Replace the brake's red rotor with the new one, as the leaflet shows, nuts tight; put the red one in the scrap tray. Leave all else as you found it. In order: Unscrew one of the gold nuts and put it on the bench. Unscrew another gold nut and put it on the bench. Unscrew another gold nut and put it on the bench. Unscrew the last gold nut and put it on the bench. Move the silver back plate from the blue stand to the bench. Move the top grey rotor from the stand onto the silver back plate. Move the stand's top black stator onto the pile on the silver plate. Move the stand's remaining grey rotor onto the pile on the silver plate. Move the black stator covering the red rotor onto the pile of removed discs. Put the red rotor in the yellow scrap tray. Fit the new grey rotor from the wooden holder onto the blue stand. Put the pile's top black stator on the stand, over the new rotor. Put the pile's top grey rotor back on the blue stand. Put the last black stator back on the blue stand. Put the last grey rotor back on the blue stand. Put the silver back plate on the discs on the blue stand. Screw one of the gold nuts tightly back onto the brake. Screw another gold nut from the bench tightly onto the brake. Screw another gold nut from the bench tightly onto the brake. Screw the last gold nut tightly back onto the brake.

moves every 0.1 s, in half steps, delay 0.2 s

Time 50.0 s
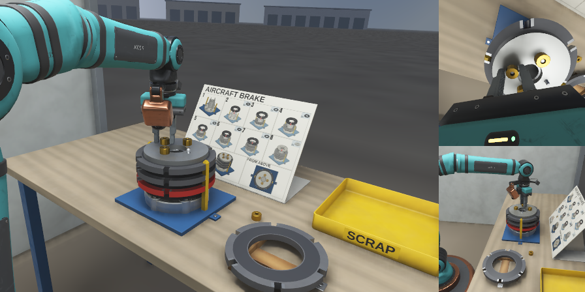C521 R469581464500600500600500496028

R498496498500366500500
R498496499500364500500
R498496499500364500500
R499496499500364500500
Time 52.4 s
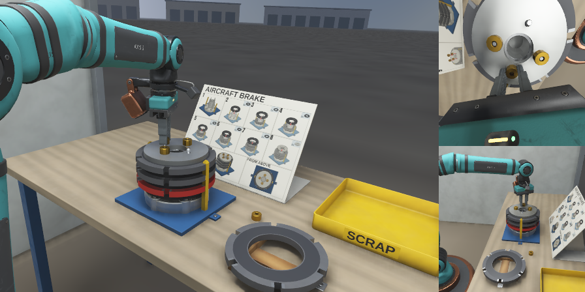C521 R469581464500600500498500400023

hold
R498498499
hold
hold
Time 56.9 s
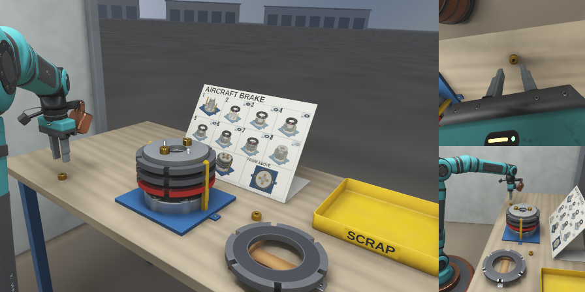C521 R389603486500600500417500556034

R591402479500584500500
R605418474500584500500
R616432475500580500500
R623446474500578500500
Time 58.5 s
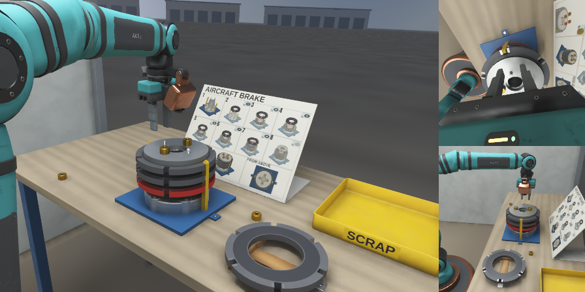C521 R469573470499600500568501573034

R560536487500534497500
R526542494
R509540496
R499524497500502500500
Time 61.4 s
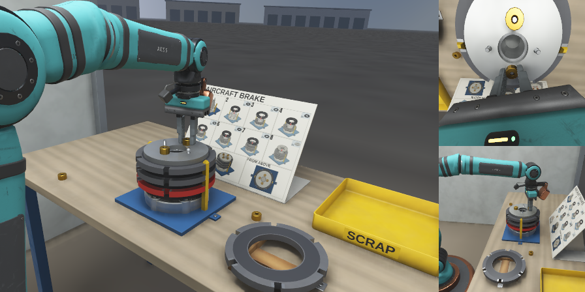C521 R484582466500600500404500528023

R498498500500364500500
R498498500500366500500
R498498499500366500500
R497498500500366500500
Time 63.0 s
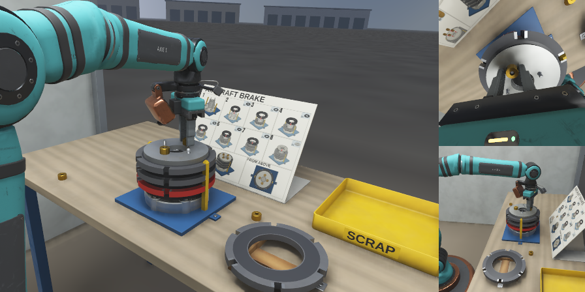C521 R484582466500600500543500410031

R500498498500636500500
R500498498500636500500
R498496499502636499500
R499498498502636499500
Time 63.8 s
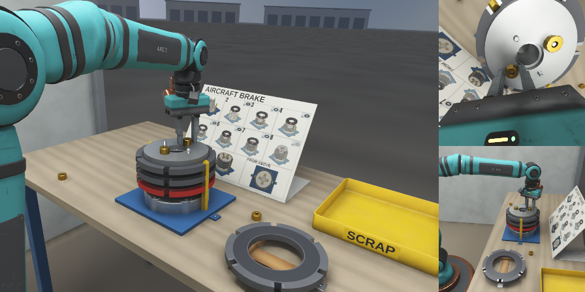C521 R484582466500600500407500463031

R498496498500634500500
R498496498500634500500
R499498498500636500500
R499498498500636500500
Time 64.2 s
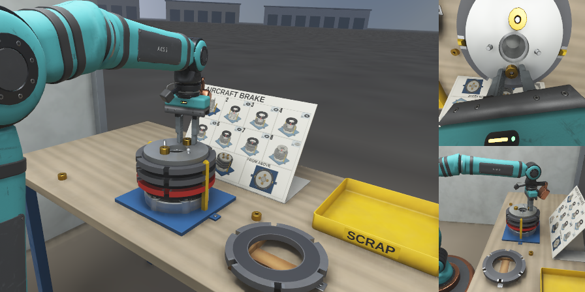C521 R484582466500600500409500541031

R499498499501636499500
R498498499500636497500
R498498499498636499500
R500498500500636500500
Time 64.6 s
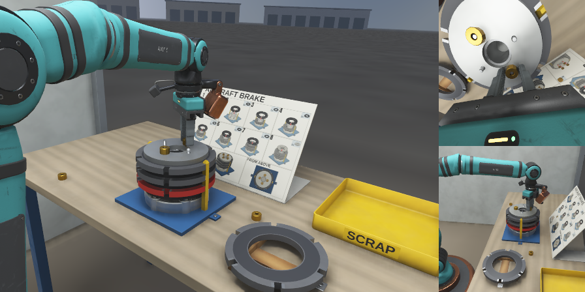C521 R484582466500600500468500595031

R500498498500636500500
R500498498500634500500
R499498498500602500500
R499498498500558500500
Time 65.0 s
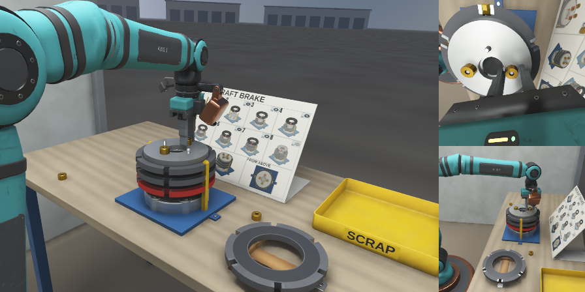C521 R484582466500600500547500588031

hold
R499496499500504500500
hold
R498498499
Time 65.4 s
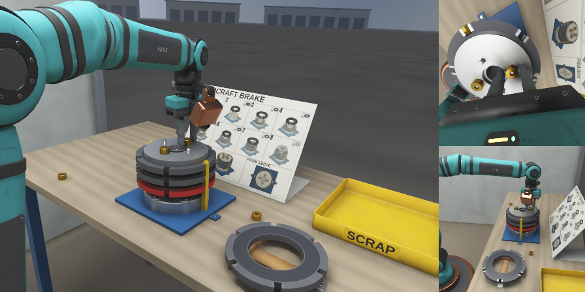C521 R484582466500600500575500566031

R498498499500498500469
R500498497500468500500
R498498499500424500500
R500498497500384500500
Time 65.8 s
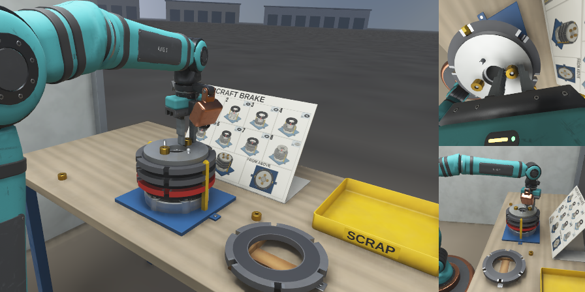C521 R484582467500600500575500566024

R499498498500368500500
R499498498500364500500
R499498498500364500500
R500498498500364500500
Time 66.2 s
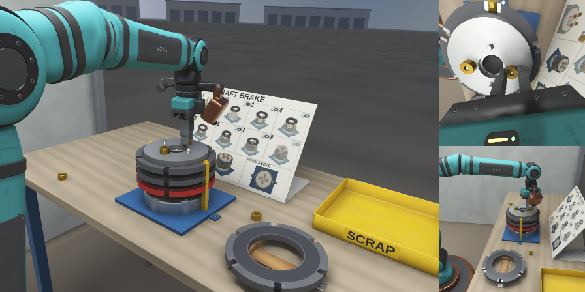C521 R484582466500600500529500596023

R500498498500364500500
R500498500500364500500
R500498500500364500500
R500498500500364500500
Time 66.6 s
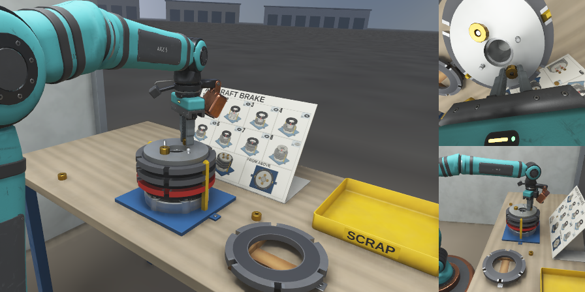C521 R484582466500600500450500587023

R500498500500366500500
R498498501500366500500
R498498500500364500500
R498498500500364500500
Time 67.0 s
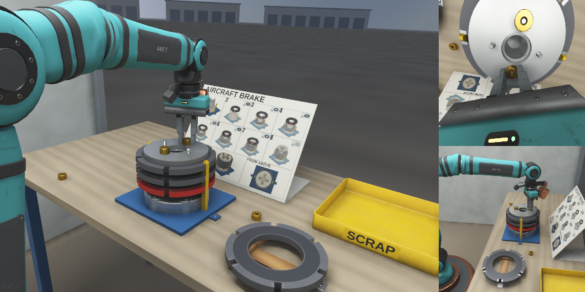C521 R484582466500600500401500513023

R498498500500364500500
R498498499500364500500
R497498501500364500500
R497498500500364500500
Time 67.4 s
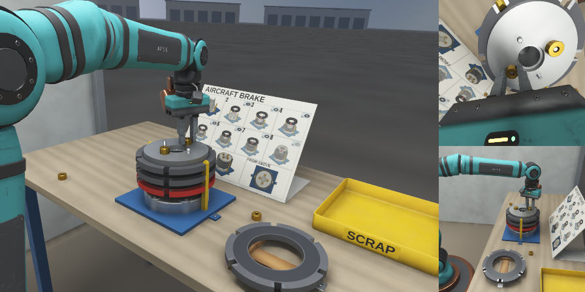C521 R485582466500600500422500437023

R497498499500364500500
R497498499500364500500
R496498499500364500500
R496498498500366500500
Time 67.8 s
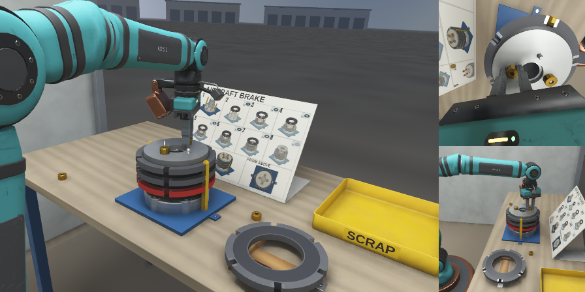C521 R485582466500600500493500400023

R496498499500394500500
R496498498500438500510
R497498498500504500508
R497498497500566500500
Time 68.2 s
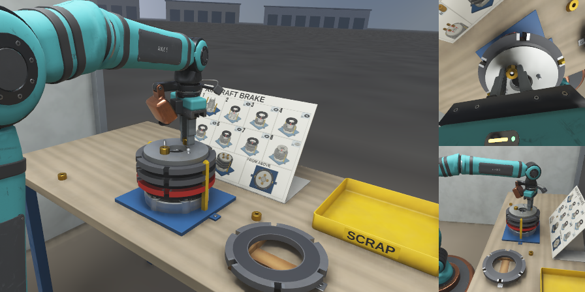C521 R485581467500600501562501421023

R498496499500610500500
R498498499500630500500
R500498500500636500500
R500498498500636500500
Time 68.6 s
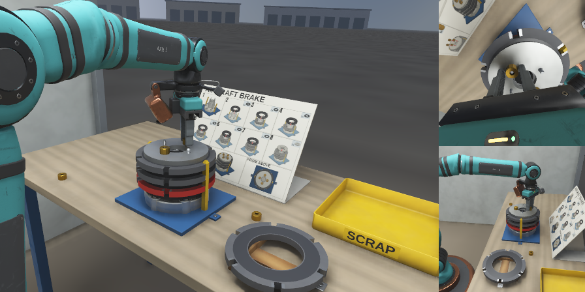C521 R484581466500600500528500404031

R500496498500636500500
R499496496500636500500
R499498498500636500500
R499498498500636500500
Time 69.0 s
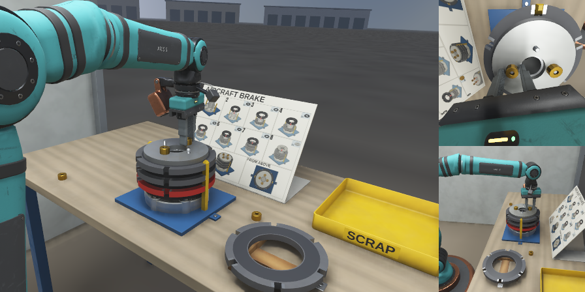C521 R484581467500600500459500409031

R499498499501636499500
R499496497501636498500
R499498497501636498500
R498498498500636500500
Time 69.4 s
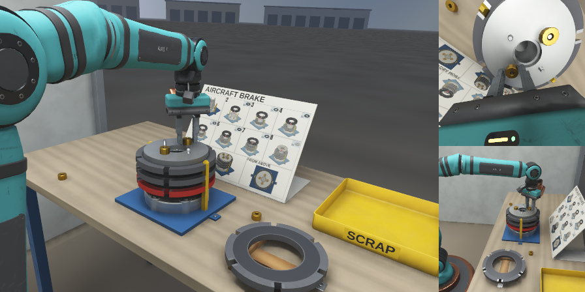C521 R484581467500600500402500478031

R498498498500634500500
R499498498502634499500
R499496498502636499500
R499498498500636500500
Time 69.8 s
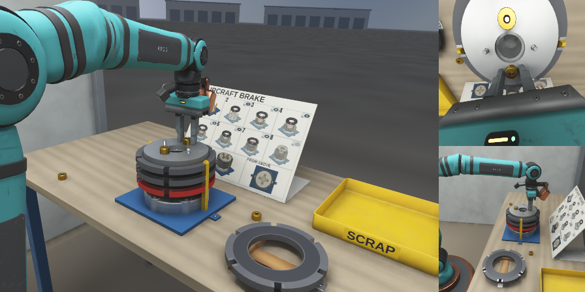C521 R484581466500600499417500556031

R498498499500636500500
R498498499500636500500
R499498498500636500500
R498496498500636500500
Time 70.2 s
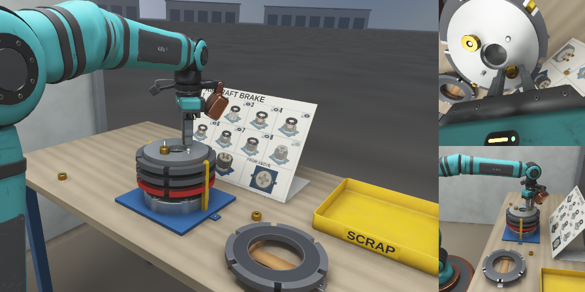C521 R484582466500600500484500599031

R500498498500634500500
R499498498500610500500
R499498498500568500500
R499498499500504500469
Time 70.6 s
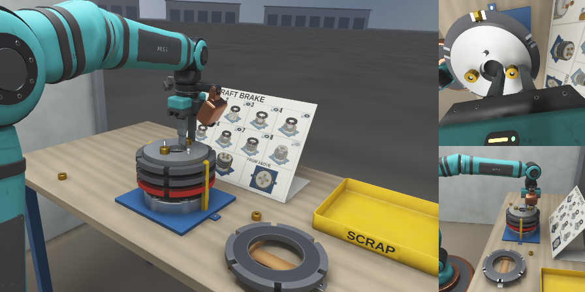C521 R484581466500600500561500580031

R499496499500438500500
R499498499500392500500
R499496498500370500500
R499496498500364500500
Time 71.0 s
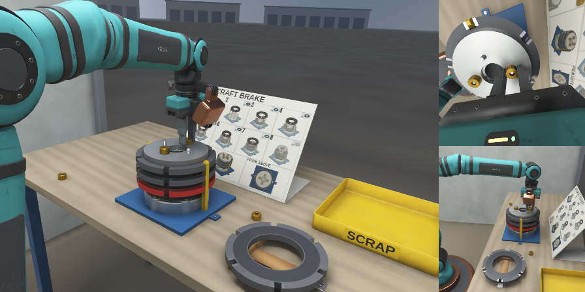C521 R484581466500600500559500581023

R499496498500364500500
R500496498500364500500
R500496498500364500500
R498496499500364500500
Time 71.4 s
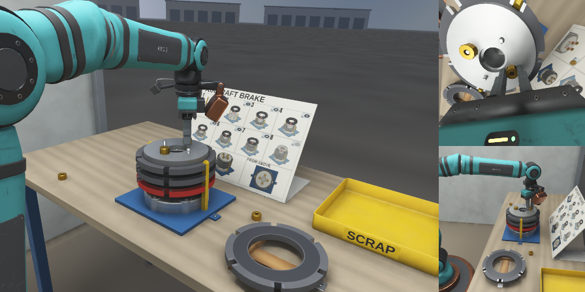C521 R484581466500600500493500600023

R498496499500364500500
R498496499500364500500
R499496498500364500500
R500496500500364500500
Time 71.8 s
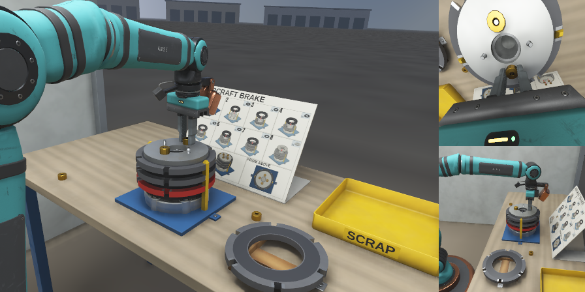C521 R484581466500600500416500555023

R498496501500364500500
R498496500500364500500
R498496500500364500500
R498496499500364500500
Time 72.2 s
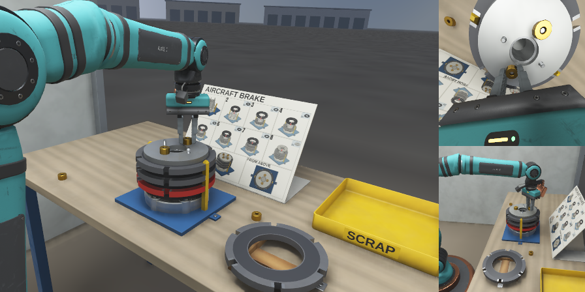C521 R484581466500600500403500476023

R498496499500364500500
R497496500500366500500
R497496500500366500500
R497496499500364500500
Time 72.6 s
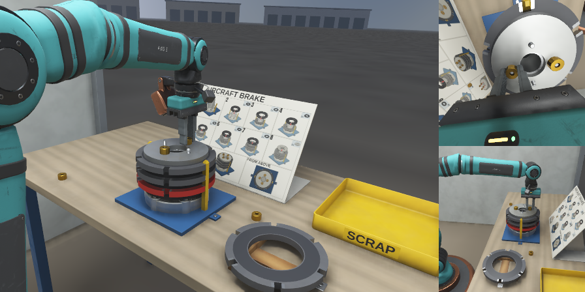C521 R485581466500600500451500413023

R498496498500364500500
R498496498500364500500
R496496499500386500500
R496496498500428500500
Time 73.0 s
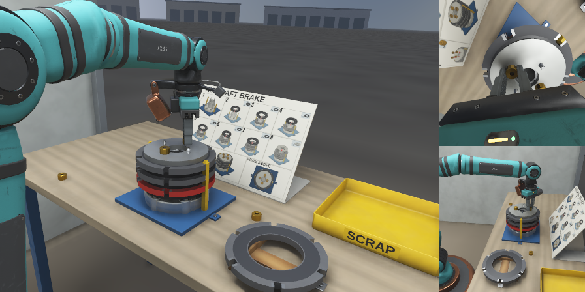C521 R485581466500600500529500404023

R497498498500468500500
hold
hold
hold
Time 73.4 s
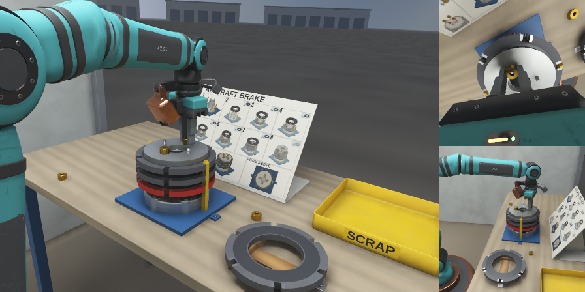C521 R485581466500600500566500424023

R497498497500546500510
R497498497500590500508
R498496499500626500500
R500498500502634501500
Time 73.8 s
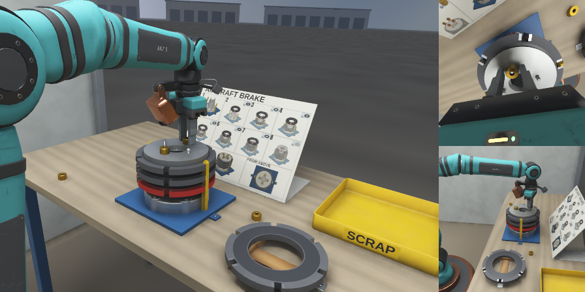C521 R484581466500600500557500418033

R500498500502634501500
R498498498502634500500
R498496498500634500500
R499498498500634500500
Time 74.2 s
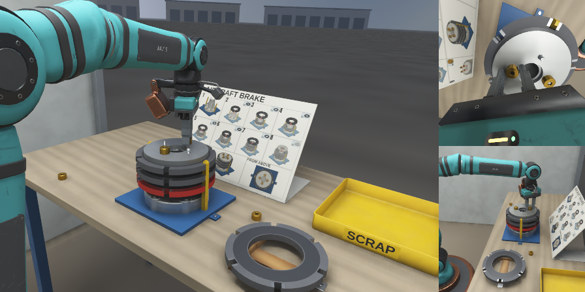C521 R484581467500600500491500400031

R499498498500634500500
R500498497500634500500
R500496497500634500500
R499496497500634500500
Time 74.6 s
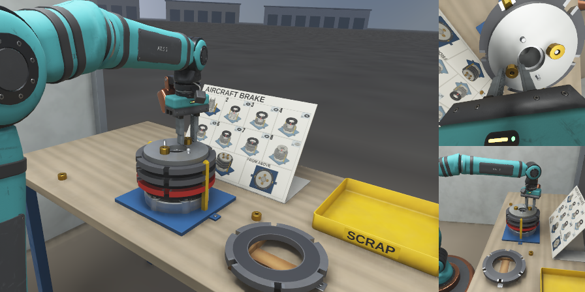C521 R484581467500600500416500446031

R499498498501634498500
R498498498500634498500
R498498498502634498500
R499498498502634499500
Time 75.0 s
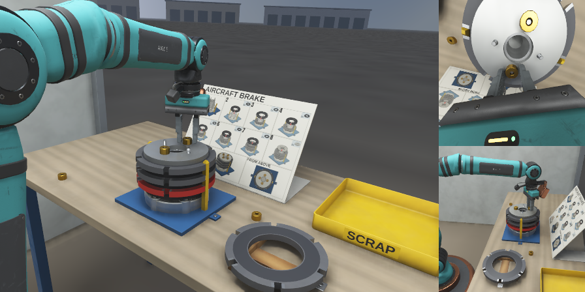C521 R484581466500600500403500523031

R499498498500634500500
R499498499500634500500
R498498499500632500500
R498498499500632500500
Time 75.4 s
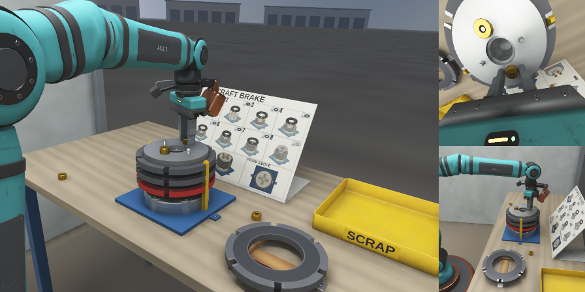C521 R484581466500600500450500586031

R499496498500634500500
R500498498500634500500
R500498498500634500500
R499498498500634500500
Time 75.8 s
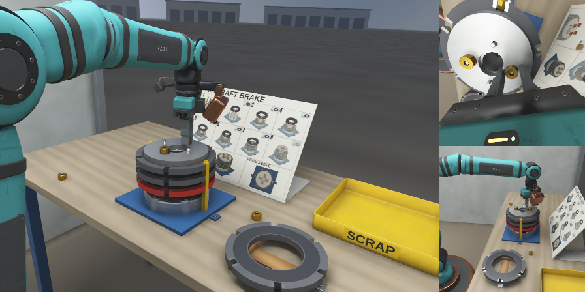C521 R484581466500600500527500596031

R499496498500634500500
R499496499500634500500
R498498499500632500500
R498498499500602500500
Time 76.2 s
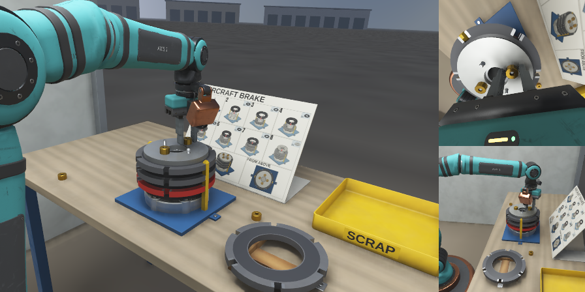C521 R484581466500600500588500547031

R498498498500556500469
R500498498500488500500
R500496498500428500500
R498496498500386500500
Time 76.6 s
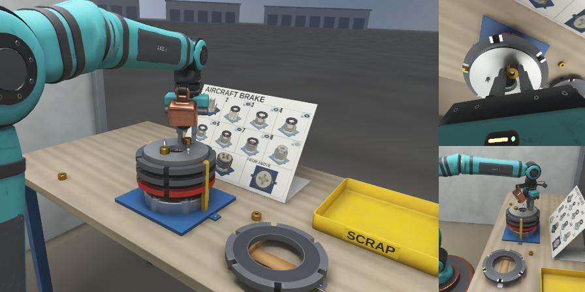C521 R484581466500600500600500494023

R498496498500368500500
R499496498500364500500
R499496497500364500500
R498496499500364500500
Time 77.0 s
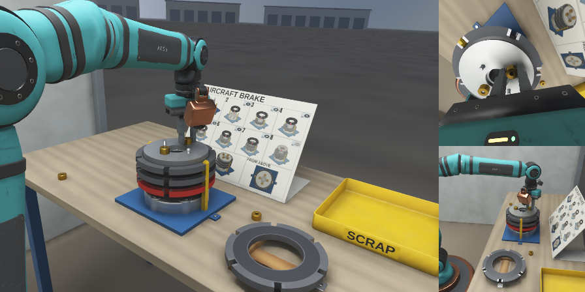C521 R484581466500600500583500556023

R499496498500366500500
R499496498500366500500
R499496498500366500500
R498494498500364500500
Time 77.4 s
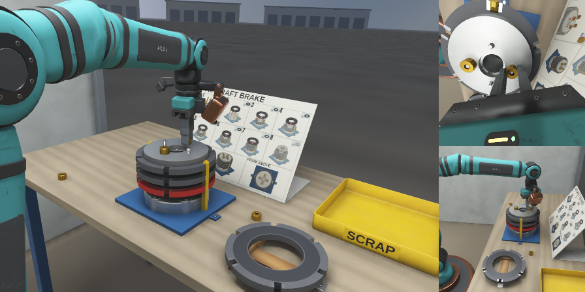C521 R484581466500600500517500599023

R498494498500364500500
R498494499500364500500
R498494499500366500500
R499494499500366500500
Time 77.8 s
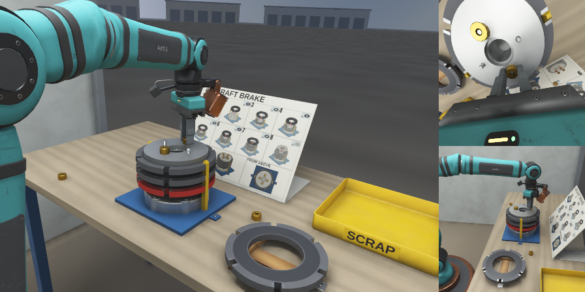C521 R484581466500600500440500580023

R499494498500366500500
R499494498500364500500
R498494500500364500500
R498494500500364500500
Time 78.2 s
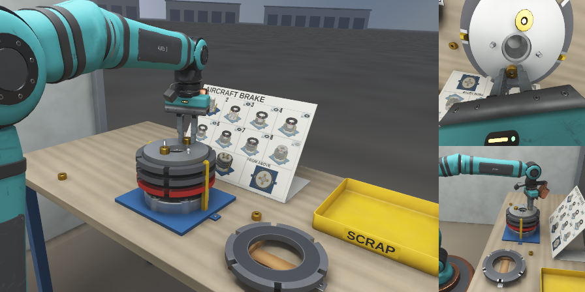C521 R484581466500600500401500512023

R498494500500366500500
R498492499500366500500
R498492499500366500500
R497492500500364500500
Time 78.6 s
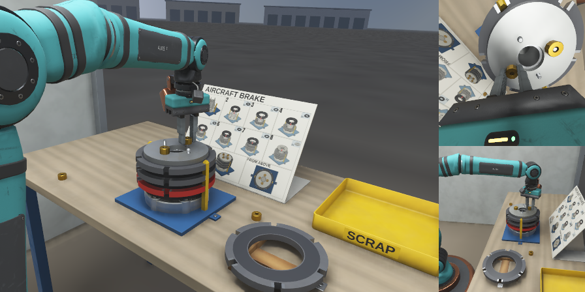C521 R485581466500600500423500436023

R497492499500364500500
R497492499500364500500
R498492498500366500500
R498494498500382502500
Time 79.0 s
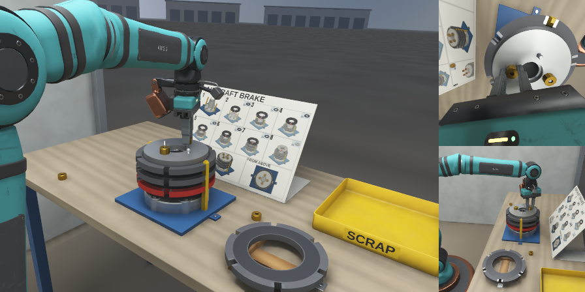C521 R485581466500600500494500400023

R498498500500424502500
R498498499
hold
hold
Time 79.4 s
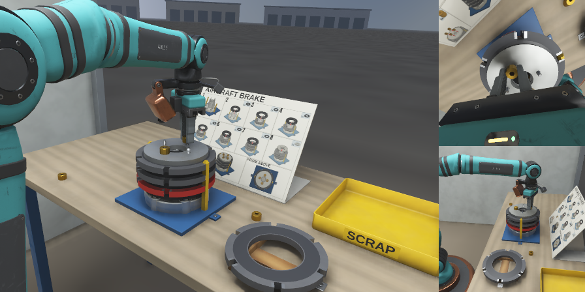C521 R484580466499600500554500416023

R498486499
R497476498
R487462498501512498500
R471458500501526498500
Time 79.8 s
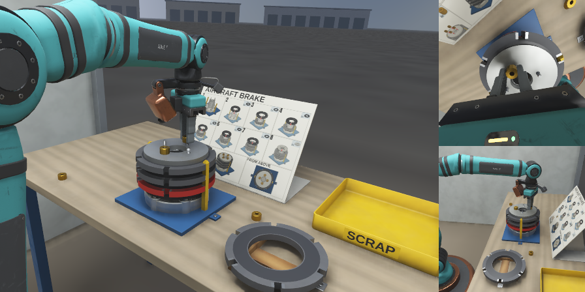C521 R484579467500600500555500416023

R437466503500546500500
R403478505500562500500
R378494506500576500500
R368500507502582501500
